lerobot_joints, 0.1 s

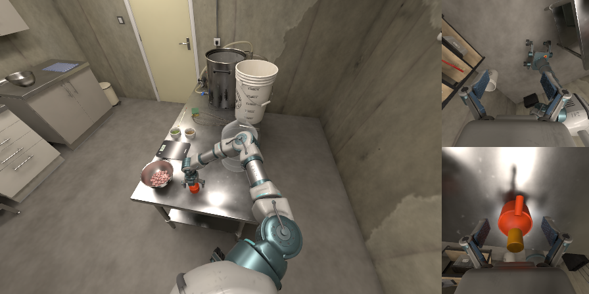R joints 93 39 -125 90 -88 57 -88, 503 -246 33, 0 0 -100, -66 -75 0, 96. L joints -21 140 35 64 131 -110 7, 450 430 583, 0 0 -100, 0 -100 0, 96. Torso joints 407. Base. Head -43 48. Camera 56 -52 909, 49 -45 -75, -68 -74 0
{"right_j1.pos": 93.1, "right_j2.pos": 39.2, "right_j3.pos": -124.8, "right_j4.pos": 90.3, "right_j5.pos": -88.4, "right_j6.pos": 56.5, "right_j7.pos": -88.5, "right_grip.pos": 100, "left_j1.pos": -21.5, "left_j2.pos": 139.9, "left_j3.pos": 35.0, "left_j4.pos": 63.8, "left_j5.pos": 131.4, "left_j6.pos": -109.6, "left_j7.pos": 6.7, "left_grip.pos": 100, "t1.pos": 406.9, "forward.pos": 0.0, "left.pos": 0.0, "turn_left.pos": 0.0, "pan.pos": -42.6, "tilt.pos": 48.1}

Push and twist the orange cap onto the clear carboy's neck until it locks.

{"right_j1.pos": 91.6, "right_j2.pos": 38.7, "right_j3.pos": -124.9, "right_j4.pos": 89.1, "right_j5.pos": -89.1, "right_j6.pos": 55.3, "right_j7.pos": -88.5, "right_grip.pos": 100, "left_j1.pos": -21.4, "left_j2.pos": 139.9, "left_j3.pos": 35.0, "left_j4.pos": 63.8, "left_j5.pos": 131.4, "left_j6.pos": -109.6, "left_j7.pos": 6.7, "left_grip.pos": 100, "t1.pos": 406.9, "forward.pos": 0.0, "left.pos": 0.0, "turn_left.pos": 0.0, "pan.pos": -42.5, "tilt.pos": 48.1}
